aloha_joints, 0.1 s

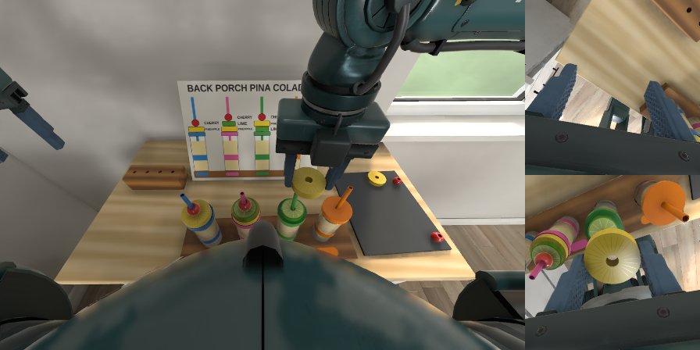R joints 116 31 -85 126 -61 92 -78, 280 -73 254, 0 -1 -100, -10 -100 1, 53. L joints 135 83 -108 112 -75 113 -125, 339 413 269, -1 0 -100, 42 -91 0, 71. Torso joints 428. Base. Head 0 50. Camera 107 1 472, 64 0 -77, 0 -100 0
[2.358, 1.455, -1.893, 1.949, -1.306, 1.970, -2.173, 0.65, 2.032, 0.539, -1.487, 2.205, -1.065, 1.599, -1.355, 0.48, 0.428, 0.000, 0.000, 0.000, 0.002, 0.872]

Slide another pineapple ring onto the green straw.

[2.358, 1.455, -1.893, 1.949, -1.305, 1.971, -2.173, 0.65, 2.028, 0.498, -1.506, 2.189, -1.084, 1.572, -1.339, 0.42, 0.428, 0.000, 0.000, 0.000, 0.001, 0.871]
